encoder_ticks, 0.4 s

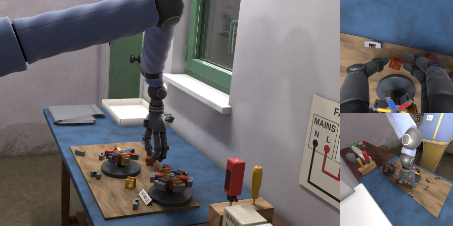R joints 109 1 -128 92 -52 17 -97, 756 122 53, 0 0 -100, 14 -99 0, 39, tips 0 -32 176, 15 31 178, -15 30 178. Torso joints 641. Base. Camera 142 -1367 690, 40 88 -27, 92 -39 8
3291,2058,591,3097,1460,2245,946,39,0,-32,176,15,31,178,-15,30,178,641,0,0,2048

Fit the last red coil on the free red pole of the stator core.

3289,2058,589,3097,1462,2242,946,40,0,-32,176,15,31,178,-15,30,178,641,0,0,2048
